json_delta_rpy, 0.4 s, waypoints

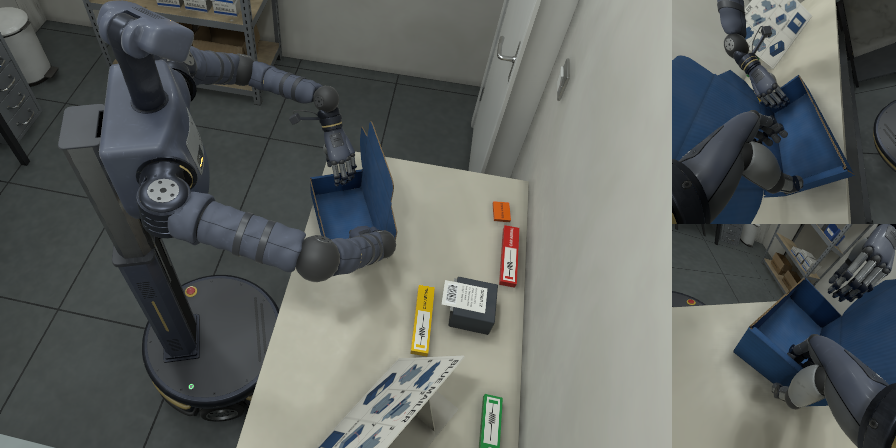R 510 -114 37, 0 1 -100, -19 98 1, 20, tips 15 29 124, 21 64 125, 4 64 125, -13 65 121, -27 67 109. L 475 119 131, 1 -3 -100, -20 98 -4, 63, tips 15 -4 125, 21 -83 126, 4 -82 125, -13 -84 122, -27 -85 109. Base. Camera 303 -999 1437, 9 58 -81, 99 -15 1

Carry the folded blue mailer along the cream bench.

{"right": {"position": {"x": 0.0, "y": -0.2, "z": 0.0}, "rotation": {"roll": 0.8, "pitch": 0.1, "yaw": 0.1}, "thumb": {"thumb_x": -0.7, "thumb_y": 0.6, "thumb_z": 0.1}, "index": {"index_x": -0.6, "index_y": -0.6, "index_z": 0.5}, "middle": {"middle_x": 0.0, "middle_y": 0.1, "middle_z": 0.0}, "ring": {"ring_x": 0.0, "ring_y": -0.7, "ring_z": -0.1}, "little": {"little_x": 0.1, "little_y": 0.1, "little_z": 0.0}}, "left": {"position": {"x": 13.4, "y": 33.3, "z": -52.0}, "rotation": {"roll": 1.8, "pitch": 0.7, "yaw": -7.4}, "grip": 0.32, "thumb": {"thumb_x": 0.0, "thumb_y": -16.6, "thumb_z": -0.4}, "index": {"index_x": 0.0, "index_y": 15.9, "index_z": -0.1}, "middle": {"middle_x": 0.0, "middle_y": 15.9, "middle_z": 0.0}, "ring": {"ring_x": 0.0, "ring_y": 17.3, "ring_z": 0.1}, "little": {"little_x": -0.3, "little_y": 15.4, "little_z": 0.0}}}
